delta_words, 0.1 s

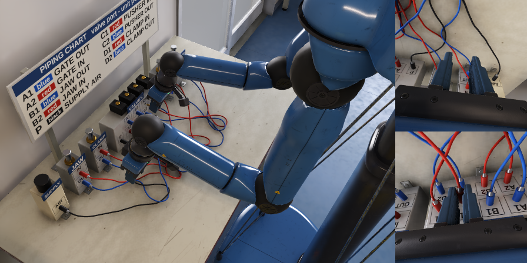R -105 932 915, -27 95 15, -49 0 -87, 12. L -136 882 606, -22 97 13, -49 0 -87, 30. Base. Camera 1030, 3 76 65, 100 -4 0

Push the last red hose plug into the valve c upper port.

R left 3 away 1 tipaway 0 close 5 L right 0 B500500500
